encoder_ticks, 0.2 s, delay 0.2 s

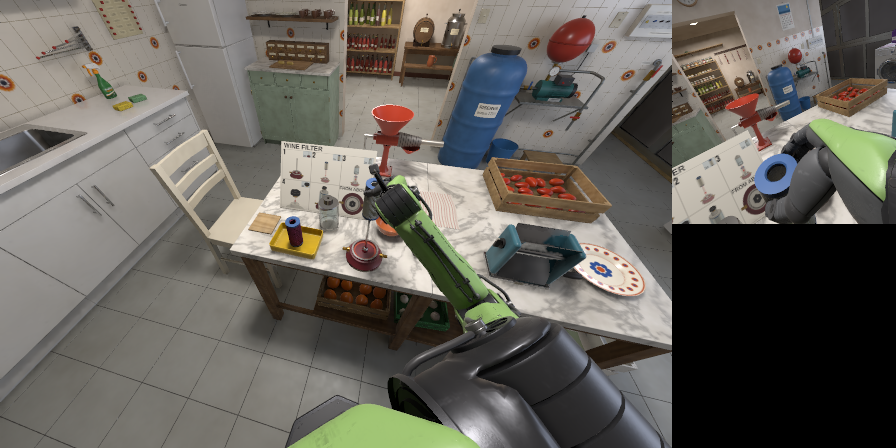R joints 11 39 126 -90 109, 544 -373 1142, 76 12 -64, 15 -99 0, 47, tips 15 15 124, 24 76 125, 6 77 125, -10 43 55. Torso joints 812. Base. Camera 121 -36 1566, 61 -30 -74, -44 -90 0
2171,2487,3480,1028,3289,47,15,15,124,24,76,125,6,77,125,-10,43,55,812,0,0,2048

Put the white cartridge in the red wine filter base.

2112,2490,3447,1127,3296,32,17,41,119,23,64,123,5,65,122,-10,42,56,812,0,0,2048
